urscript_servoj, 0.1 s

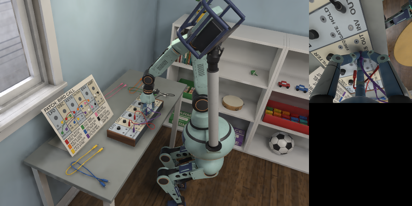R joints 0 -4 136 0 35 -114, 289 1 822, 1 0 -100, -40 92 0, 5, tips 0 -10 145, 11 6 146, -9 5 146. Torso joints 122. Base. Camera 155 1247 1787, 6 -81 -58, -99 -12 7
servoj([-0.0002, -0.0676, 2.3781, 0.0046, 0.6142, -1.9834])
rq_move(245)
set_thumb([0.000, -0.010, 0.145])
set_index([0.011, 0.006, 0.146])
set_middle([-0.009, 0.005, 0.146])
set_torso([0.122])
set_base([0.000, 0.000, 0.0000])

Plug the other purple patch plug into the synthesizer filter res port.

servoj([0.0016, -0.0463, 2.3873, 0.0049, 0.5841, -1.9853])
rq_move(228)
set_thumb([0.000, 0.009, 0.134])
set_index([-0.017, -0.009, 0.125])
set_middle([0.018, -0.010, 0.125])
